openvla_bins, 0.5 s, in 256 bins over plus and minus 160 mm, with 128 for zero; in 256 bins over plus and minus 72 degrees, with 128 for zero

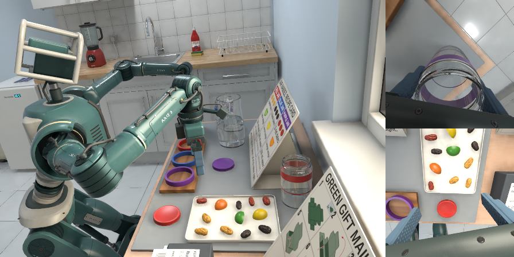R 12 87 879, 13 91 39, 12 37 -92, 110. L -10 -86 1554, 13 91 39, -37 -33 87, 88. Base. Camera 637, -12 -91 -39

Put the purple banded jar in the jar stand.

128 128 128 128 128 128 255 120 113 79 128 128 128 176 128 128 128
